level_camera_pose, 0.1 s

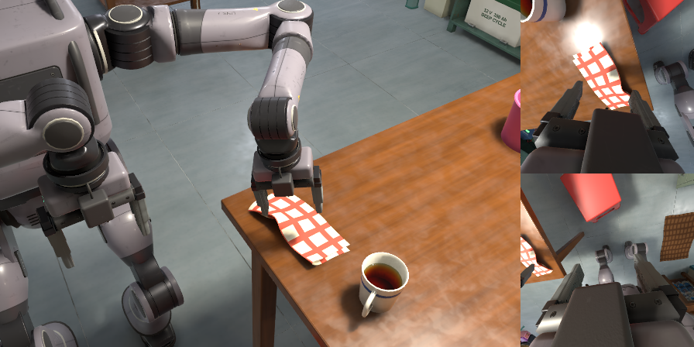R -207 512 395, 0 100 0, -86 0 -51, 94. L 59 636 569, 19 98 6, -98 18 9, 86. Camera 735, 0 70 71, 100 0 0
R448628349500600500414500449094 L515659392519598506402518509086

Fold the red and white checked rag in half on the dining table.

L515662391513599502409511539092
